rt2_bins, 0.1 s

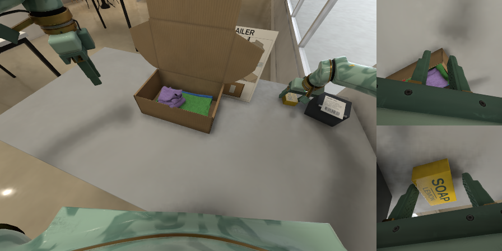R 670 -487 28, 36 -10 -93, 27 96 0, 75. L 490 300 243, 0 -1 -100, 87 49 0, 30. Base. Head 3 56. Camera 173 4 476, 56 3 -83, 5 -100 0

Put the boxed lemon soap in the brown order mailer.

0 128 128 127 128 128 128 81 128 128 128 128 128 128 187 128 128 128 128 128
